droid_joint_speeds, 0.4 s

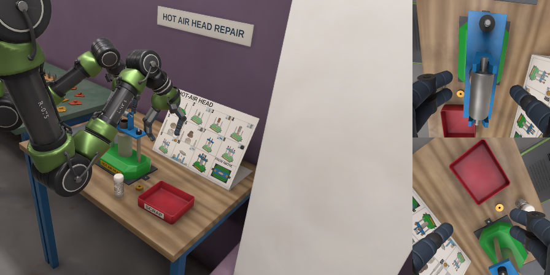R joints -4 5 129 -18 -98 -160, 489 -225 252, 0 0 -100, -91 42 0, 68, tips 0 -43 145, 12 42 147, -12 42 147. L joints -30 15 112 -19 -91 -156, 523 9 232, -1 0 -100, 100 1 -1, 69, tips 0 44 146, 12 -42 147, -12 -43 147. Torso joints 671. Base. Camera -155 -822 706, 73 50 -46, 60 -79 10

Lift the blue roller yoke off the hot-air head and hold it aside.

[-0.29, 0.04, -0.06, -0.17, -0.06, 0.20, 0.46, 0.000, 0.000, 0.000, 0.000, 0.000, 0.000, 0.000, 0.000, 0.000, 0.00, -0.09, -0.14, -0.01, 0.21, 0.07, 0.45, 0.000, 0.000, 0.000, 0.000, 0.000, 0.000, 0.000, 0.000, 0.000, 0.000, 0.000, 0.000, 0.000]
